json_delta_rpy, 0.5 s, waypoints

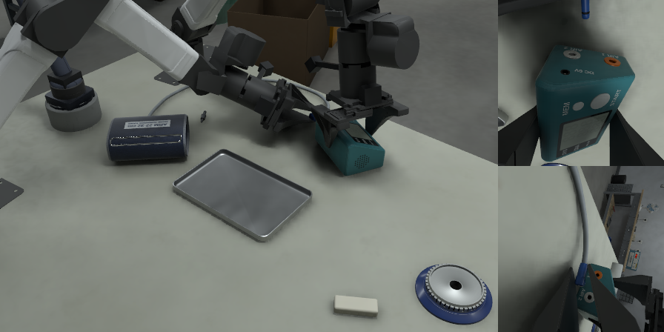R 413 225 17, 84 34 -42, 28 39 88, 18. L 510 166 35, 20 -14 -97, 63 78 2, 74. Camera 780 -549 564, -44 65 -62, 84 54 -3

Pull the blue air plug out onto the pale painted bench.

{"right": {"position": {"x": -4.7, "y": -9.3, "z": 4.8}, "rotation": {"roll": 1.6, "pitch": -0.5, "yaw": -0.3}, "grip": 0.39}, "left": {"position": {"x": -0.4, "y": 0.2, "z": -2.7}, "rotation": {"roll": 0.1, "pitch": 0.2, "yaw": 0.0}, "grip": 1.00}}
